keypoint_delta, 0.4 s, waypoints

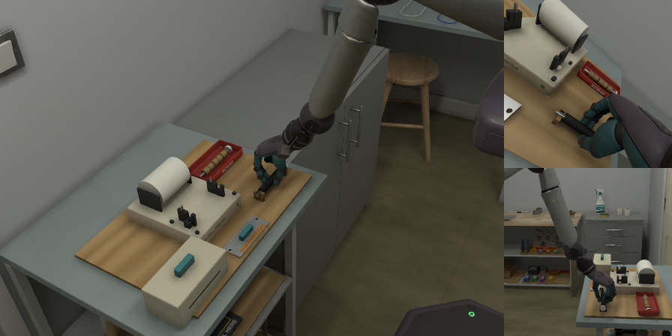R 7 858 1040, 0 100 0, -85 0 52, 15, tips 15 32 125, 24 61 126, 7 61 126, -10 40 66, -21 39 59. Camera 1732, -3 62 78, 100 5 0

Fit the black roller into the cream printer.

R500494499487500507511500492t501507497i499495498m500493498r500500496l501501496
